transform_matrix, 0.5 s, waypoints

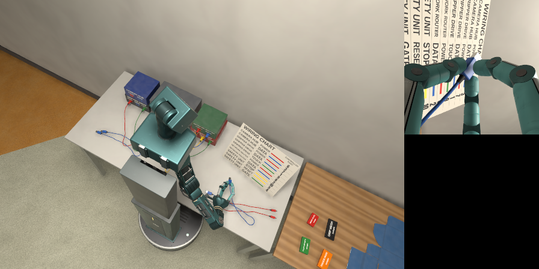R 199 -290 944, 98 4 18, -15 -33 93, 13, tips 0 -16 152, 10 6 150, -15 8 153. Base. Camera -345 -269 2449, 44 16 -88, 47 -88 8
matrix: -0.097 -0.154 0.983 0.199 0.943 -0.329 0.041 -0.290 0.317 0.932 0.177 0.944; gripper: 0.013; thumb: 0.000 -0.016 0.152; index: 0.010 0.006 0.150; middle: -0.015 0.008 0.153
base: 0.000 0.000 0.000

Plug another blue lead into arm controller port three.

matrix: 0.106 -0.445 0.889 0.191 0.929 -0.275 -0.248 -0.306 0.355 0.852 0.384 1.011; gripper: 0.000; thumb: 0.000 -0.011 0.150; index: 0.007 0.005 0.149; middle: -0.006 0.003 0.148
